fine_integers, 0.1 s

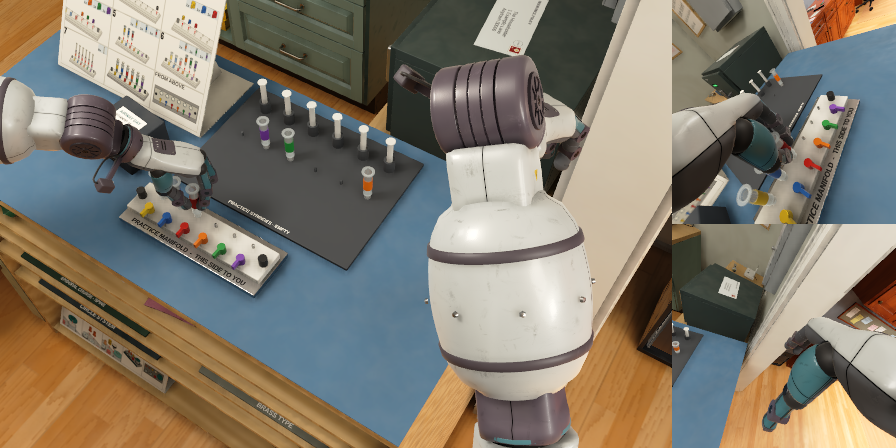R 792 -155 493, 0 0 -100, 100 0 0, 119, tips 21 -14 152, 30 130 154, 6 130 155. L 603 378 84, 3 -4 -100, -92 38 -4, 4, tips 23 -48 152, 34 -73 155, 8 -71 154. Base. Camera 285 -440 1189, 36 44 -82, 76 -65 -2
79187,-15474,49258,22191,22183,8,11900,2127,-1358,15191,2995,12959,15360,573,13029,15451,60335,37802,8357,-17440,26050,-739,369,2299,-4788,15235,3448,-7298,15524,760,-7095,15371,0,0,0

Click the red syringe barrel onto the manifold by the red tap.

79189,-15487,49195,22194,22185,3,11900,2124,-1353,15192,2996,12954,15362,572,13023,15453,60334,37801,8357,-17442,26052,-746,0,2301,-6495,14534,3117,-6010,15093,789,-6180,14975,15,6,0
